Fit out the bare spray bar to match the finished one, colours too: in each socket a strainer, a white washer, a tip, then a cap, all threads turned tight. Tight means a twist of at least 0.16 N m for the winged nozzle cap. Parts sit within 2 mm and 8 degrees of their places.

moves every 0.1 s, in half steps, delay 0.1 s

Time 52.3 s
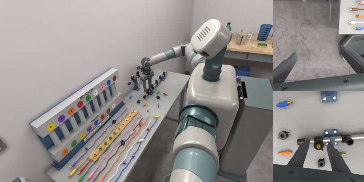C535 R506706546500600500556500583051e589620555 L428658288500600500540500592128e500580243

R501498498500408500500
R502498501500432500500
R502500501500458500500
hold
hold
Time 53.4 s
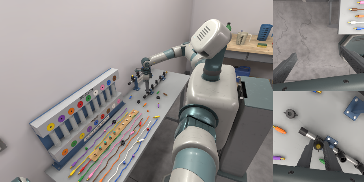C535 R506706546500600500513500599028e589621555 L428658288500600500540500592128e500580243

R503498499500556500500
R501498498500594500500
R501498498500622500500
R501498498500638500500
R501498498500646500500
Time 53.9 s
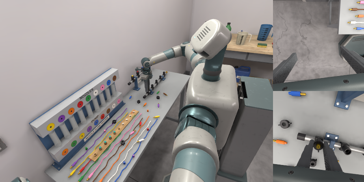C535 R506706546500600500551500586028e589620555 L428658288500600500540500592128e500580243

R502498496500650500500e496498500
R502498496500652500500
R502498496500652500500
R502498496500650500500
R502498496500650500500
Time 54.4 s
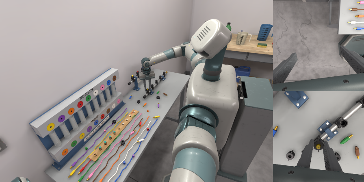C535 R506706546500600500600500503028e589620555 L428658288500600500540500592128e500580243

R502498496500652500500
R501498498500652500500
R501498498500652500500e496502500
R501498498500652500500
R501498498500652500500
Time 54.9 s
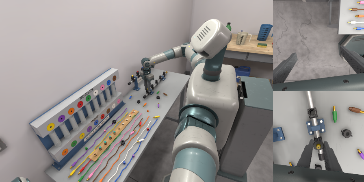C535 R506707546500600500555500416028e589622555 L428658288500600500540500592128e500580243

R501498498499650502500
R501498498499650502500
R501498498500652500500e500502500
R501498498500652500500
R501498498500652500500
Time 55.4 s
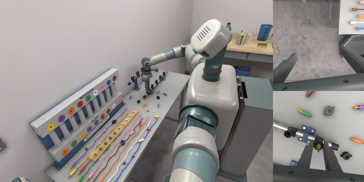C535 R506707546500600500449500414028e590622555 L428658288500600500540500592128e500580243

R501498498500652500500
R501498498500652500500
R501498498500652500500e500502500
R501498498500652500500
R501498498500648500500
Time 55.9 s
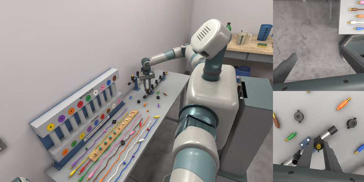C535 R506707546500600500400500499028e590623555 L428658288500600500540500592128e500580243

R501498498500638500500
R501498498500622500500
R502498501500596500500e496498500
R502498501500572500500
R504498502500546500500
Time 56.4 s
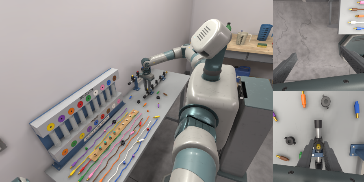C535 R506707546500600500432500573028e589624555 L428658288500600500540500592128e500580243

hold
hold
R503498499
hold
hold
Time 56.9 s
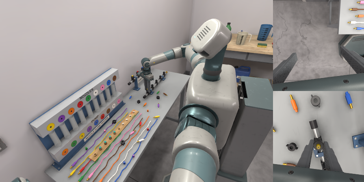C535 R506707546500600500443500582028e590623555 L428658288500600500540500592128e500580243

R503498499500502500510
R503498499500502500509
hold
hold
hold
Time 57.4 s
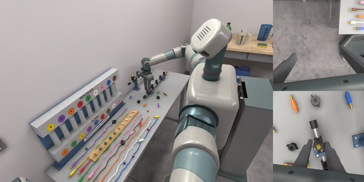C535 R506707546500600500444500583037e590623555 L428658288500600500540500592128e500580243

hold
R502486501
R503472499
R501458498
R499454493
R489456477502498501500
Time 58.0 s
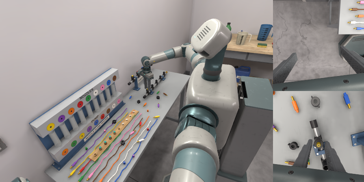C535 R506702546500600500444500583037e590622555 L428658288500600500540500592128e500580243

R475462453500494500500
R456472424500488500500
R443484401500480500500
R432496385500476500500e402516492
R429502377500472500500e391518487
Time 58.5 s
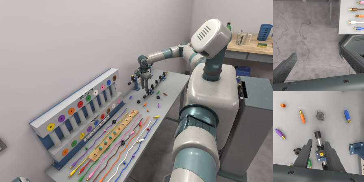C535 R498697532500600500437500577037e579623555 L428658288500600500540500592128e500580243

R428504374500470500500e383518481
R427504373500466500500e379520475
R427504373500464500500e376518469
R427506371500462500497
R427506371499462502500
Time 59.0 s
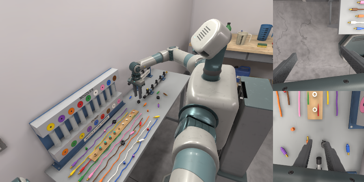C535 R483698507500600501421500561033e556627550 L428658288500600500540500592128e500580243

R427504373499460502500
R428504374497458501500
R428506374498458499500
R428506374500456500500e378510426
R428506374499456502497
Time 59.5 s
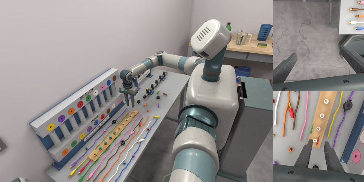C535 R468700482501600500407501537034e532630538 L428658288500600500540500592128e500580243

R427504373499456502500
R428506374499456502500
R428506374499458502500
R428506374499458502500
R428504374499460502500
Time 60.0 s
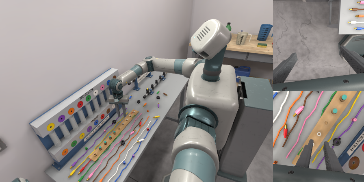C535 R454701460500600500401500511031e514631525 L428658288500600500540500592128e500580243

R427504373499460502500
R427504373499462502500
R428504374499462502500
R428504374499464502500
R428506374499468502500
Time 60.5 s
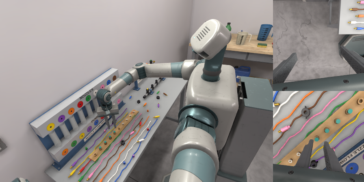C535 R440702435501600500401501484031e497632502 L428658288500600500540500592128e500580243

R429508377499470502500
R432514380499474502500
R443522399501478503500
R455532422501484503500
R474534452
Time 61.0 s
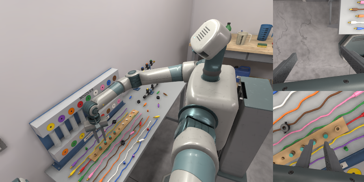C535 R425706411501600500406501465031e484633472 L428658288500600500540500592128e500579243

R487532476
R497520492499498502500
hold
R502502501
hold
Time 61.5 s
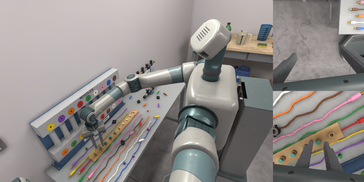C535 R423710408500600500407500463031e484635467 L428658288500600500540500592128e500579243

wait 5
R505496504
hold
hold
hold
hold
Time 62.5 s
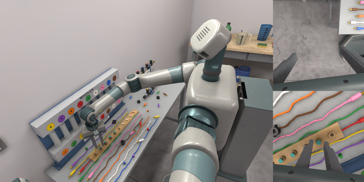C535 R423710408500600500407500463031e484635468 L428658288500600500540500592128e500579243

R502508501
R502516501
R503522499
R504520500
R504514502
hold
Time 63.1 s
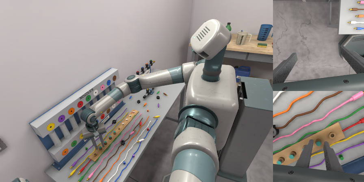C535 R423713408500600500407500463031e484636467 L428658288500600500540500592128e500579243

hold
R502500501499500502479
hold
hold
hold
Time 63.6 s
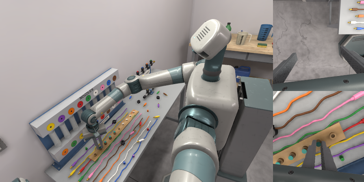C535 R423714408500600500407500463014e485637468 L428658288500600500540500592128e500579243

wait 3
R504484502
R505470503
R511456510500498500500
R519450522500496500500
R539450549500488500500
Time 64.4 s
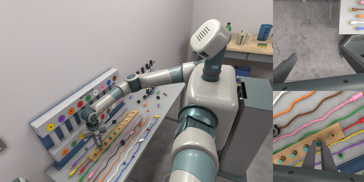C535 R424710409499600500407500463014e484635469 L428658288500600500540500592128e500580243

R560454574500480500500
R578462598499472497500
R590468610499464497500
R594472616499458497500
R597474620501454498500e564478633
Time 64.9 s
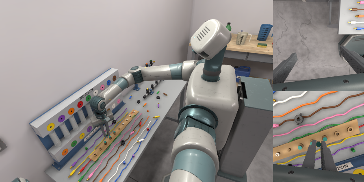C535 R438702427499600500416499446014e492631494 L428658288500600500540500592128e500580243

R597476620501452498500e569476627
R598476621501448498500e577474624
R598476621501444498500
R598476621501442498500
R598476621501440498500
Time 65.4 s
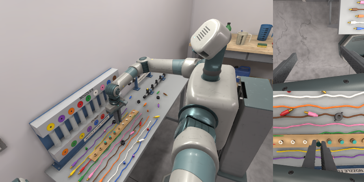C535 R454698448499600500437499423014e504627514 L428658288500600500540500592128e500579243

R598476621501438498500
R598476621501436498500
R598476621501436498500
R597476620501436498500
R596476622501436498500e628470579
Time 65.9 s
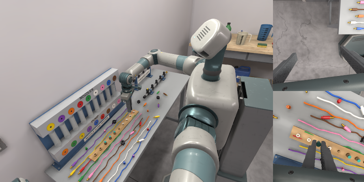C535 R474693473499600500478500402014e530622539 L428658288500600500540500592128e500580243

R593478623501434498500e635468574
R592482624501434498500
R587484626500434500500
R583488629500436500500
R577492633500436500500
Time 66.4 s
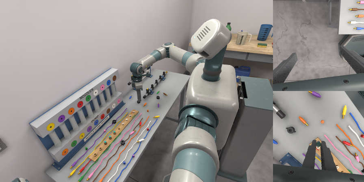C535 R492690498500600500522500403014e558617552 L428658288500600500540500592128e500580243

R574496636501438498500
R568500639501438498500
R563502640501440498500e619486514
R558506641500442500500
R554508644502446501500
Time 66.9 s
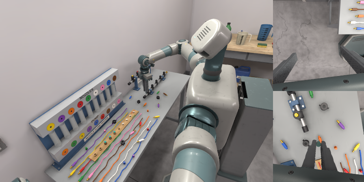C535 R504690524500600499559499420014e584615556 L428658288500600500540500592128e500580243

R552510645502448501500
R552512645502452501500
R550514644502456501500
R548516639502460501500
R541524620502466501500
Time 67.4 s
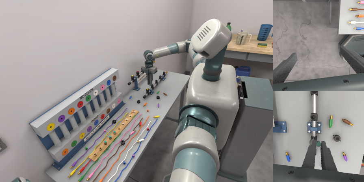C535 R514693553500600499582499442014e599615555 L428658288500600500540500592128e500580243

R534530597503474499500
R523534564503484499500
R514532535
R507522514502496501500
hold
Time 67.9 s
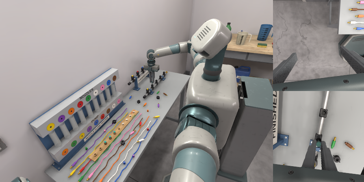C535 R518698565500600500588499452014e601615555 L428658288500600500540500592128e500580243

hold
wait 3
R501498498
R500498496
hold
hold
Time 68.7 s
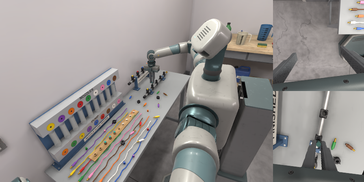C535 R518699565500600500588500453014e601616555 L428658288500600500540500592128e500580243

hold
hold
R501508498
R500516500
R502522501
R502524501
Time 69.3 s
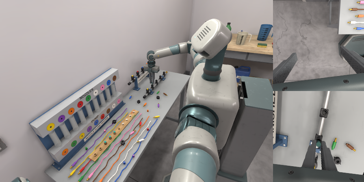C535 R518701565500600500588500453014e601616555 L428658288500600500540500592128e500580243

R503524499e493500501
R503520499
R501512498
hold
hold
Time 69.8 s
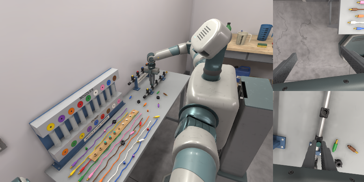C535 R518705565500600500588500453014e600617555 L428658288500600500540500592128e500580243

hold
R502500501500500500511
hold
hold
hold
hold
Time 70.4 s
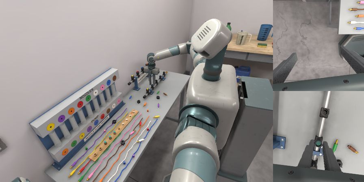C535 R518705565500600500588500453025e600617555 L428658288500600500540500592128e499580243

hold
R502482496
R497466492
R486452474500496500500
R473450448500492500500
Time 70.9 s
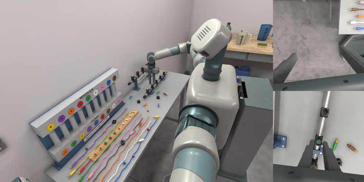C535 R518702565500600500588500453025e600616555 L428658288500600500540500592128e500580243

R456460418500484500500
R442474396500480500500
R433488383500474500500
R430498375500470500500e411502503
R429502372498466499500
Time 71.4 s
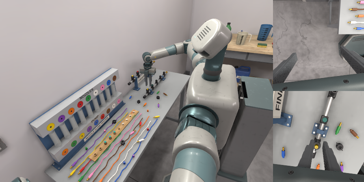C535 R506697545500600500594500465025e590616555 L428658288500600500540500592128e499580243

R429504372498464499503
R429504372498462499500
R429506372499460502500
R429506372499460502500
R429506372499458502500
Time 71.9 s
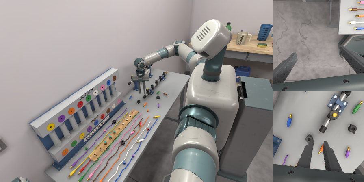C535 R492698521500600500600500490028e569618554 L428658288500600500540500592128e500580243

R429506372500458500500e377508470
R429506372500458500500
R429504372500458500500
R429504372497458501500
R429504372497460501500
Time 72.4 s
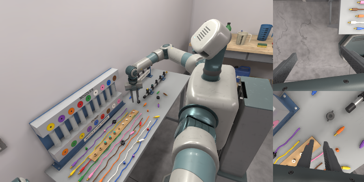C535 R477699496501600501598499519028e544620546 L428658288500600500540500592128e500580243

R430506375499462502500
R430506375499464502500
R430510375499466502500e385512420
R431520378500468500500e388516413
R436532386500472500500e401520414
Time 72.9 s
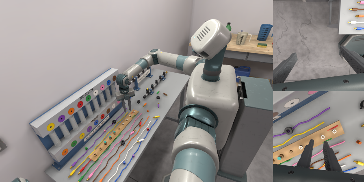C535 R463701471501600500591499542028e521623532 L428658288500600500540500592128e500580243

R451546411499478502500
R467556438499484502500
R485552466499490502500
R496542485
R500526496
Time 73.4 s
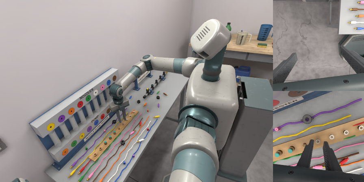C535 R456711459501600500585499552028e511629522 L428658288500600500540500592128e500580243

R501512498
hold
hold
hold
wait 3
R503498503
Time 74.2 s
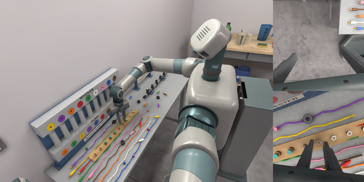C535 R455713458500600500585500552028e511630522 L428658288500600500540500592128e500580243

R505498504
hold
R504498502
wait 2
R502508501
R502516501
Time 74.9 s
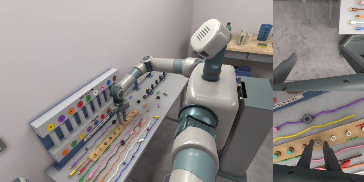C535 R456712459500600500585500552028e511630522 L428658288500600500540500592128e500580243

R504522502
R504520502
R504514502
hold
hold
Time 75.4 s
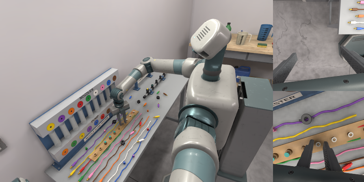C535 R456716459500600500585500552028e511632521 L428658288500600500540500592128e500580243

hold
R502498501500500500482
hold
hold
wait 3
R502486501
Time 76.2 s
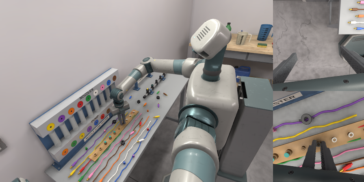C535 R456716459500600500585499552013e511632521 L428658288500600500540500592128e500580243

R504470502
R510450516
R523438535
R540440565
R555448590
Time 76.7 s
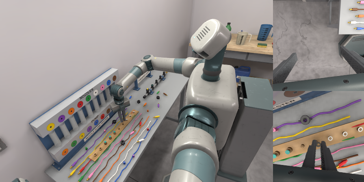C535 R457709462500600500585500552013e512628524 L427658288500600500540500592128e500580243

R568462611
R574474620
R576480626
R576484626e613478570
R576484626e619476566
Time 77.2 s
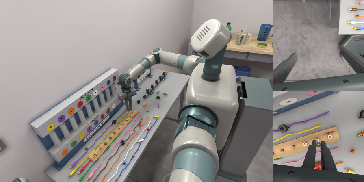C535 R471703486500600500585500552013e535622541 L428658288500600500540500592128e500580243

R576486626e617480557
R576486626e621478552
R575486628
R575486628
R577486628
